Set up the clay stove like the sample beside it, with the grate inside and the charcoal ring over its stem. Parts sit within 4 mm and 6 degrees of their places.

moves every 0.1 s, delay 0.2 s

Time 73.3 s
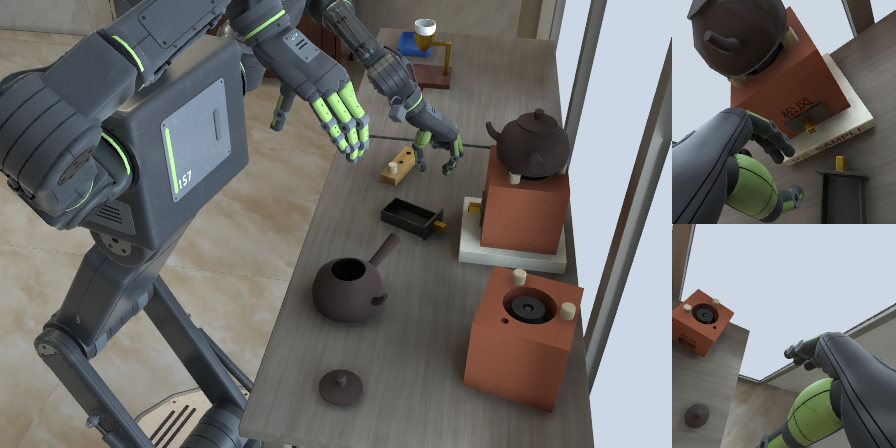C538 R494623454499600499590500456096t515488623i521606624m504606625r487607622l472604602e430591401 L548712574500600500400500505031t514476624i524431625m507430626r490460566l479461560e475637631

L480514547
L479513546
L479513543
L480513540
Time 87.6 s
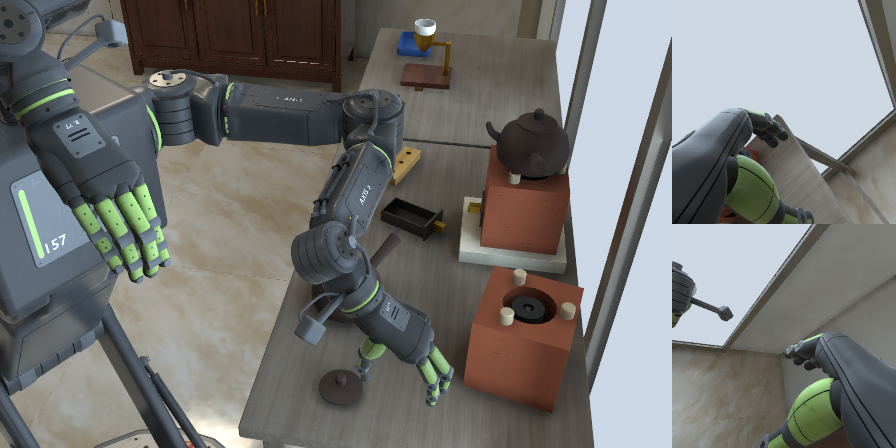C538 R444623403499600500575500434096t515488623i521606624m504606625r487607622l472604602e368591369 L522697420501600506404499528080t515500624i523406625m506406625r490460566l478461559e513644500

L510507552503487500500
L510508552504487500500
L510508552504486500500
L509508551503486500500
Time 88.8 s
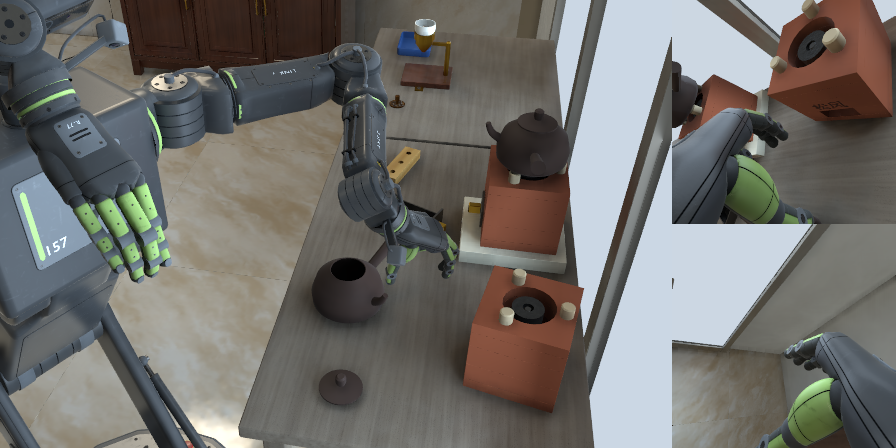C538 R444623403499600500575500434096t515488623i521606624m504606625r487607622l472604602e369592369 L535709489493598517406499467080t515500624i523406625m506406625r490460566l478461559e504648547

L509509551503488501500
L509510551503487501500
L508510551502487501500
L508510551502488501500
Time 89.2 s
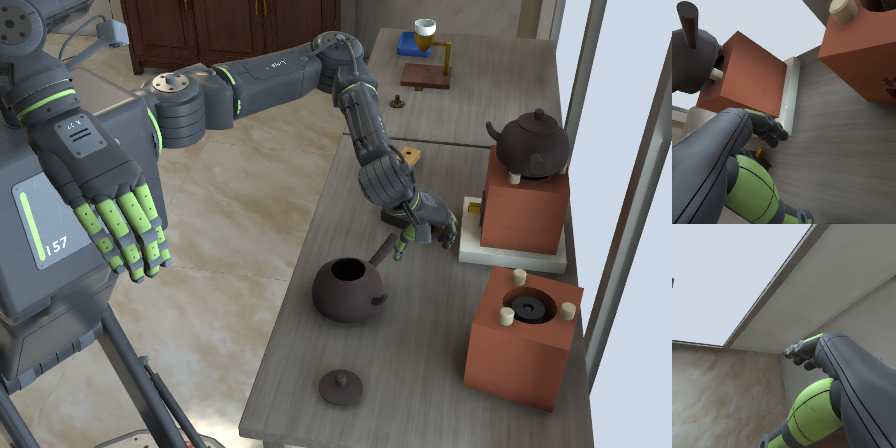C538 R444623403499600500575500434096t515488623i521606624m504606625r487607622l472604602e369592369 L539714512488597519414499450080t515500624i523406625m506406625r490460566l478461559e496648559

L508510551502488501500
L508511551503488501500
L508511551503488501500
L508511551502488501500
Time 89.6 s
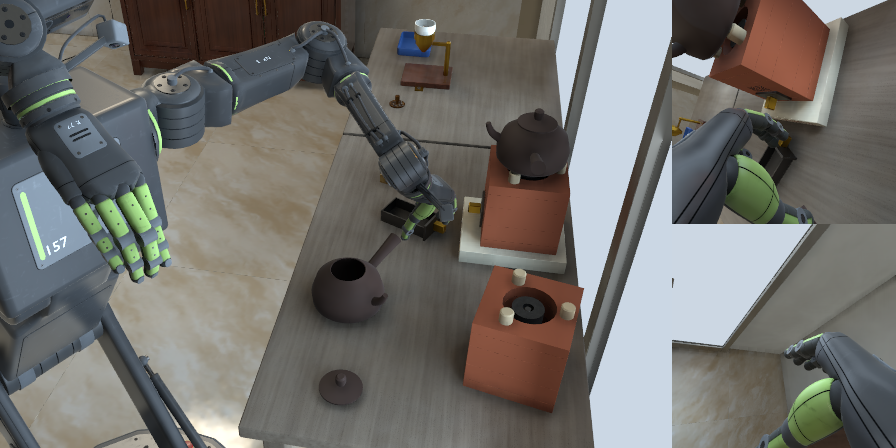C538 R444623403499600500575500434096t515488623i521606624m504606625r487607622l472604602e369592369 L542719534482597519425499434080t515500624i523406625m506406625r490460566l478461559e489647567

L508511551502489501500
L508511548502489501500
L507511542502490501500
L504514529501494501500
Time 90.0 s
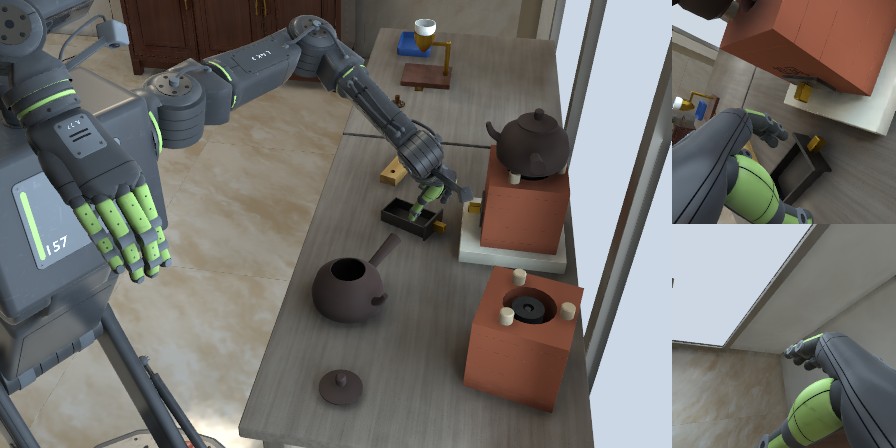C538 R444623403499600500575500434096t515488623i521606624m504606625r487607622l472604602e368592369 L546724556477596518437499422080t515500624i523406625m506406625r490460566l478461559e485646570

L501516515501497500500
L500510505
hold
L499499499
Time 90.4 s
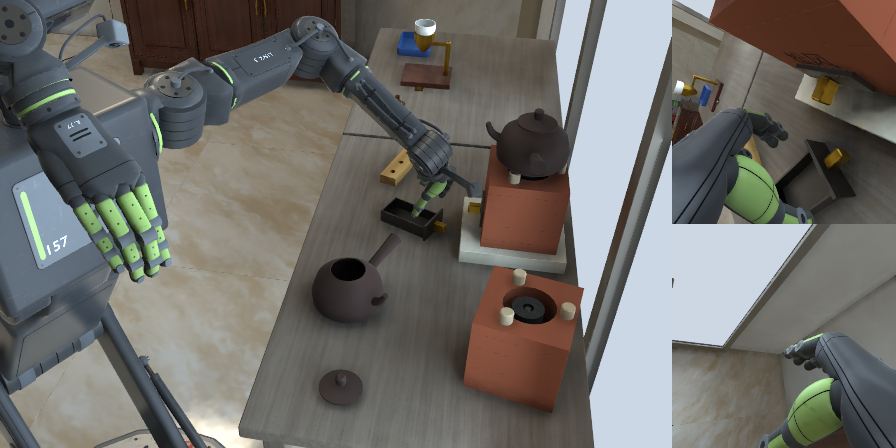C538 R444623403499600500575500434096t515488623i521606624m504606625r487607622l472604602e368592369 L547730565474595518442500418080t515500624i523406625m506406625r490460566l478461559e487647569

hold
R498499500
hold
L498499499
L497499498
hold
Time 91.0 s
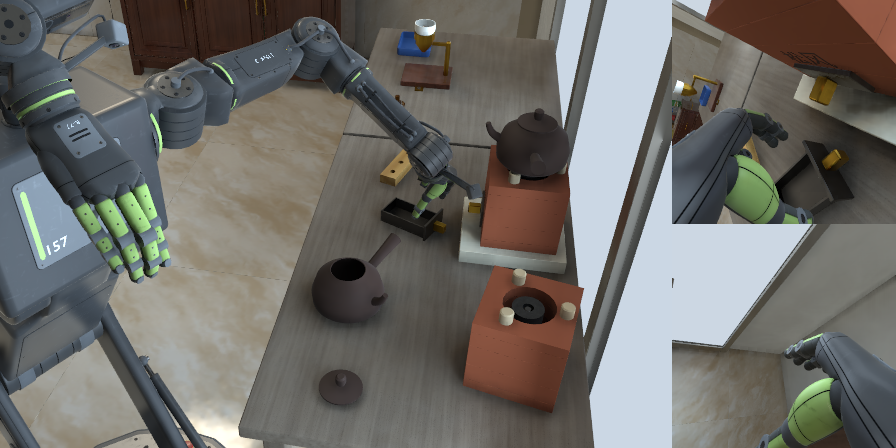C538 R444623403499600500575500434096t515488623i521606624m504606625r487607622l472604602e368592369 L547731565475595518442500418080t515500624i523406625m506406625r490460566l478461559e487647569

hold
L499498500
hold
Re501494499 L499505499e505495495
L499517499500499499500
L499524499500498498500
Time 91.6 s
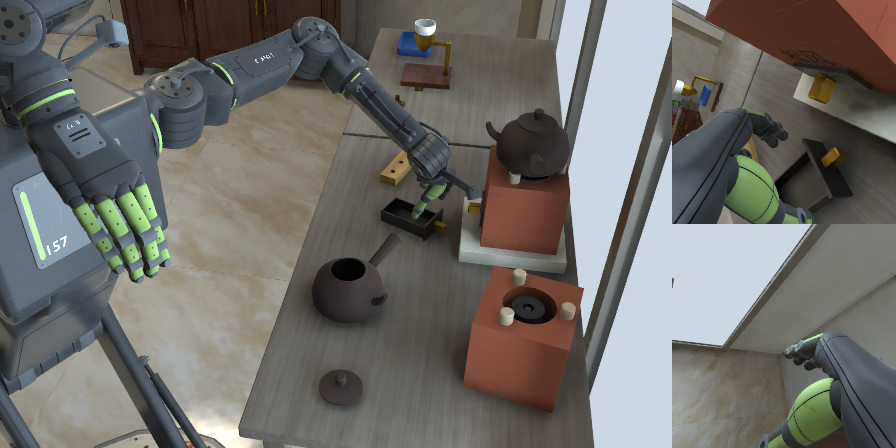C538 R444623403499600499575500434096t515488623i521606624m504606625r487607622l472604602e368591369 L547731565475595518442500418080t515500624i523406625m506406625r490460566l478461559e487646569

L498525499
L498517500
hold
hold
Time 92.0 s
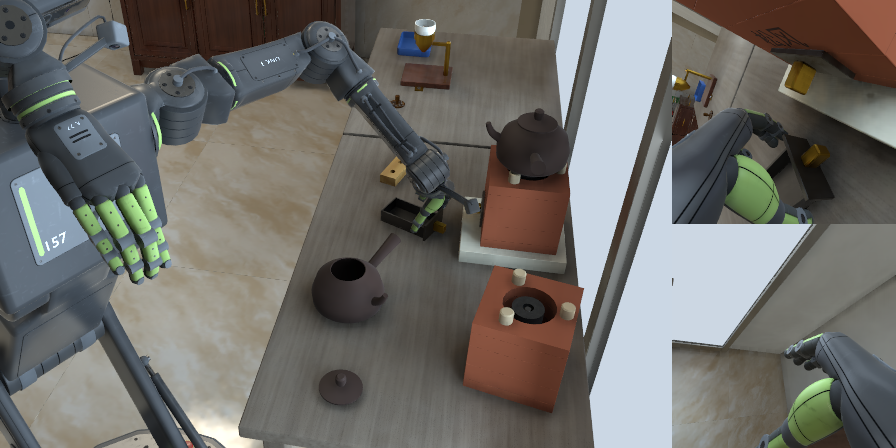C538 R444623403499600500575500434096t515488623i521606624m504606625r487607622l472604602e368591368 L547741564476595517444501417080t515500624i523406625m506406625r490460566l478461559e491648564

L499498500
hold
Lt500495500i500505500m500505500
hold
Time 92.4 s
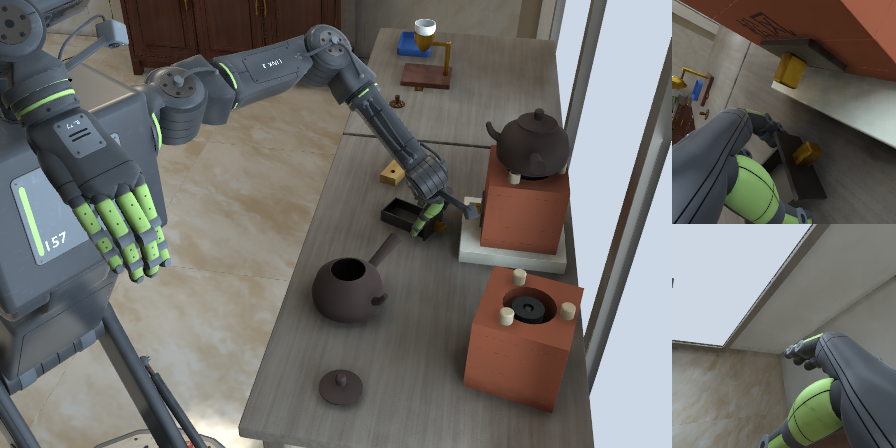C538 R444623403499600499575500434096t515488623i521606624m504606625r487607622l472604602e368591368 L547742564476596517444501417080t515500624i523406625m506406625r490460566l478461559e492648564

Lt500495500i500505500m500505500
Lt500495500i500505500m500505500
Lt500495500i500505500m500505500
Lt500495500i500505500m500505500
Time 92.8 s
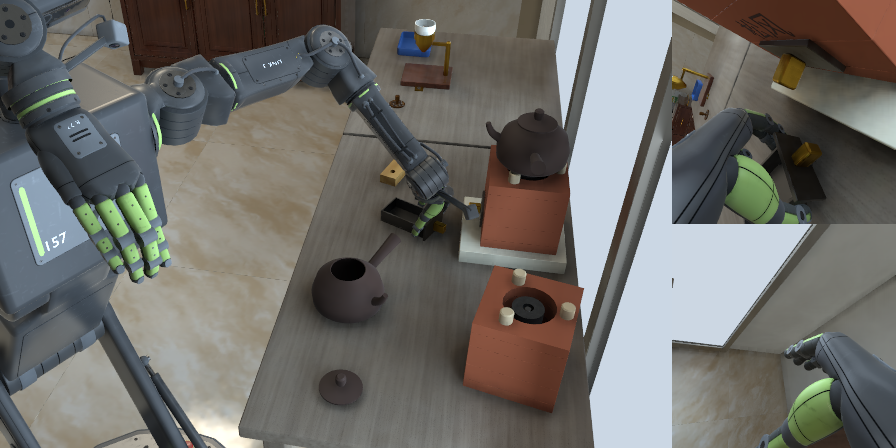C538 R444623403499600500575500434096t515488623i521606624m504606625r487607622l472604602e368591368 L547742564476596517444501417068t515494624i523412625m506412626r490460566l478461559e492648564

Lt500496500i500505500m500505500
Lt500501500i500505500m500505500
Lt500501500i500501500m500505500
Lt501491500i500503500m500503499
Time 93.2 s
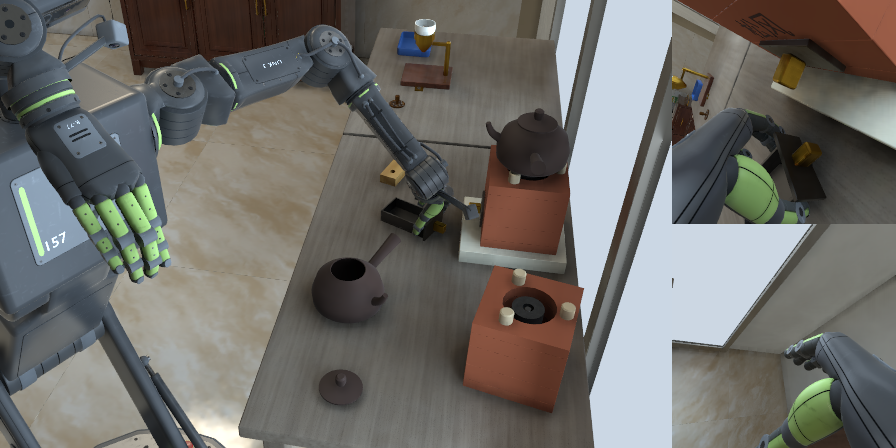C538 R444623403499600500575500434096t515488623i521606624m504606625r487607622l472604602e368591368 L547742564476596517444501417059t515492624i523418625m506418626r490460566l478461559e492648564

Lt502474497i499509499m500509498r500500498l501500498
Lt503460492i499517498m500515496r500500497
Lt503459490i499520497m500518495r500500497l501499497
Lt503458488i499522496m499520494r500500497
L499492500r500500497l501500498
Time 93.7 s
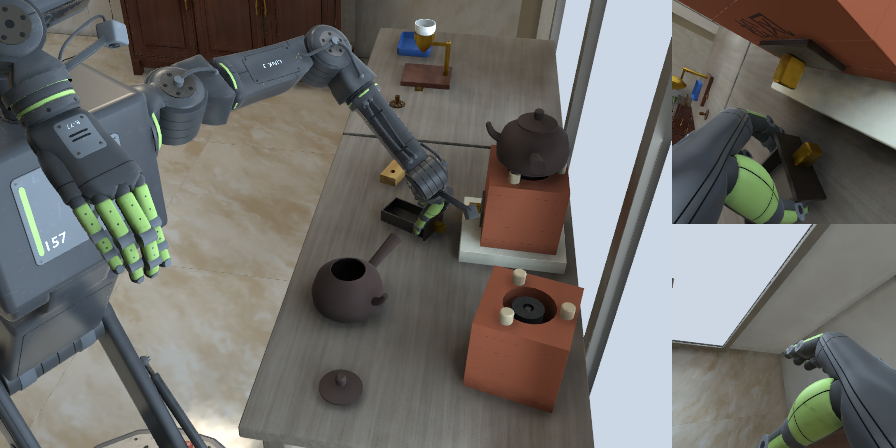C538 R444623403499600500575500434096t515488623i521606624m504606625r487607622l472604602e368591368 L547742564476596517444501417055t515489624i524419625m507419625r490460563l479461557e491648564

L499480500t504459489r500500497l500500498
L498473499500502500500m499520495r500500497l500500498
L496474497500505500500
L494479495500508500500i498520497r500499497l500499498
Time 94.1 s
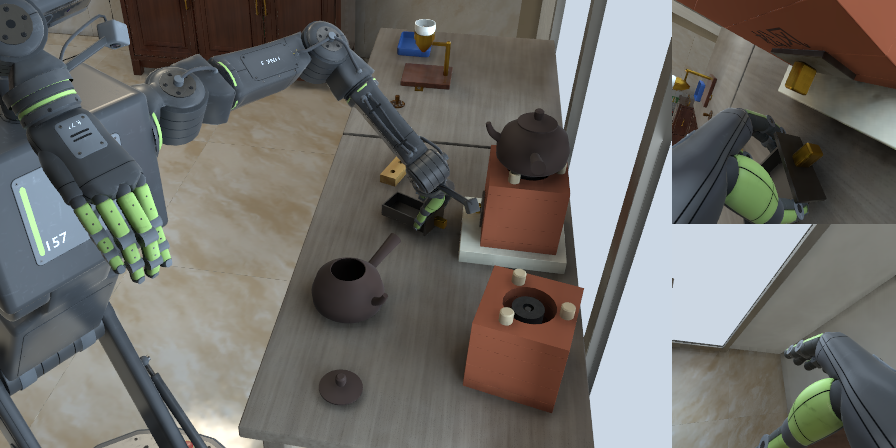C538 R444623403499600500575500434096t515488623i521606624m504606625r487607622l472604602e368591368 L547736564476596518443501418055t514489625i524420625m506419625r490460560l479460554e489646567

L492486492500513500500
L491490490500516500500
L490491490500518500500t504458488r500499499l500499498
L489490490500519500500e484495513
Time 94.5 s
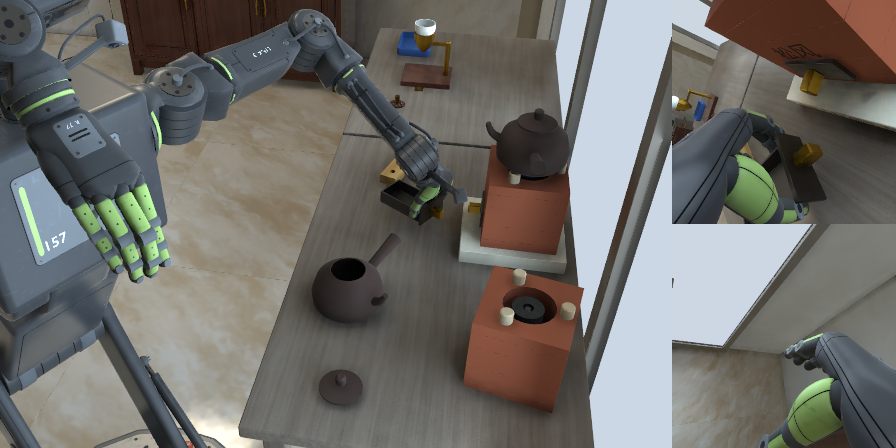C538 R444623403499600500575500434096t515488623i521606624m504606625r487607622l472604602e368591368 L545730561480596522429501430055t515489625i523419625m506419625r490459557l478459552e483643572

L489490489499519500500
L490490489499519500500r499499499
L489491490500519501500
L490491490500519501500
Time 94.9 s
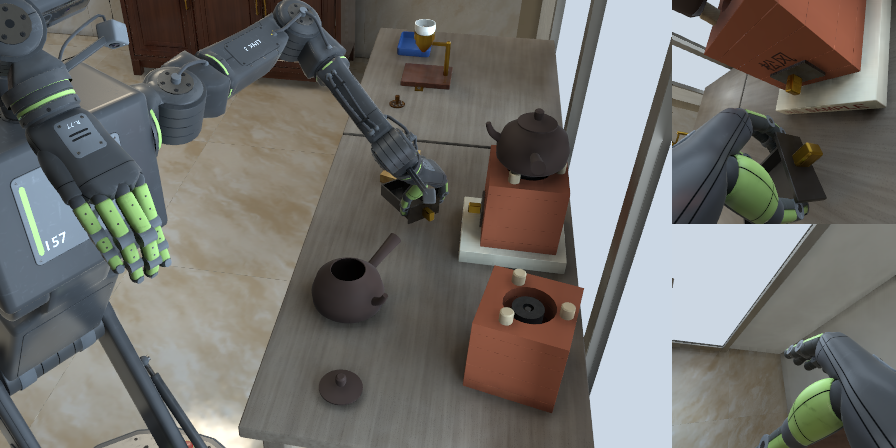C538 R444623403499600500575500434096t515488623i521606624m504606625r487607622l472604602e368591368 L541726557487596526412501453055t515489624i523419625m506419625r490458556l478458551e476640577

L490490490500519500500
L490490490499519500500
L490491491499519500500
L490491490500518500500
